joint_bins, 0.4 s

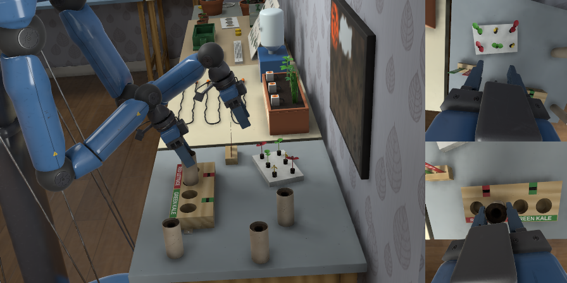R joints -38 -5 123 -12 -97 28, 405 -18 121, 40 5 -92, 12 -99 0, 44. L joints -18 19 106 -7 -104 15, 577 79 188, 38 0 -93, 0 -100 0, 55. Torso joints 711. Base. Camera 561 -1430 880, -5 89 -45, 100 1 -9

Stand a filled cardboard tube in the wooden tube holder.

128 124 118 128 142 131 114 128 128 128 128 128 128 149 128 128 128 128
